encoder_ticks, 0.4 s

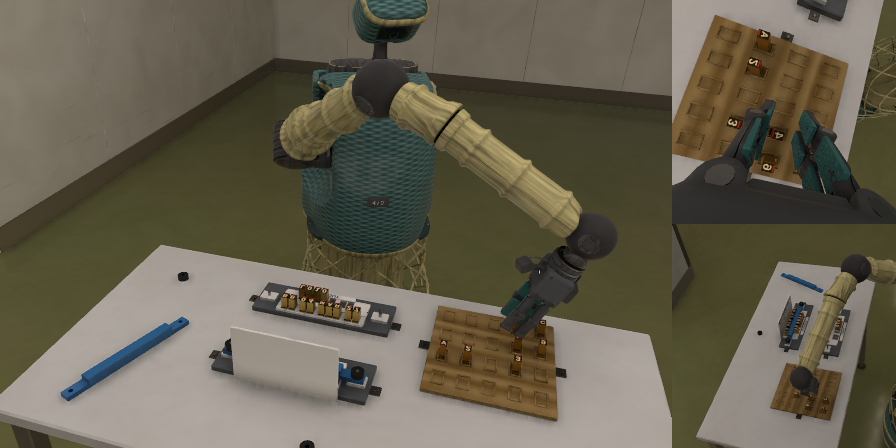R joints 127 -17 47 72 143 87 167, 694 231 966, -12 -40 -91, -96 30 0, 34. Torso joints 543. Base. Camera 1622 -180 1703, -87 4 -49, 3 100 2
3496,1854,2584,2864,3671,3035,3950,34,543,0,0,2048

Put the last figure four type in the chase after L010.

3487,1851,2578,2866,3672,3026,3960,34,543,0,0,2048
